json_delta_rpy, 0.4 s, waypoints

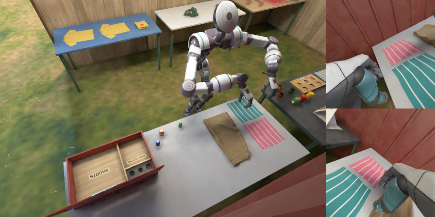R 659 -20 201, 0 0 -100, 99 16 0, 51, tips 22 23 153, 30 93 155, 6 94 154. L 621 314 149, -1 -14 -99, -100 1 1, 49, tips 21 -23 153, 30 -94 155, 6 -93 155. Base. Camera 1280 -1078 1369, -57 25 -78, 39 92 0

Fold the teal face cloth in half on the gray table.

{"right": {"position": {"x": -0.5, "y": 0.9, "z": -2.1}, "rotation": {"roll": 0.1, "pitch": 0.0, "yaw": 0.0}, "grip": 0.42, "thumb": {"thumb_x": -0.1, "thumb_y": 0.4, "thumb_z": 0.0}, "index": {"index_x": 0.1, "index_y": 0.7, "index_z": 0.0}, "middle": {"middle_x": 0.0, "middle_y": 0.2, "middle_z": 0.0}}, "left": {"position": {"x": 14.3, "y": -83.1, "z": 11.7}, "rotation": {"roll": 7.9, "pitch": -0.3, "yaw": -11.8}, "thumb": {"thumb_x": -0.1, "thumb_y": 0.8, "thumb_z": 0.1}, "index": {"index_x": -0.4, "index_y": -0.6, "index_z": 0.3}, "middle": {"middle_x": -0.3, "middle_y": -0.4, "middle_z": 0.5}}}
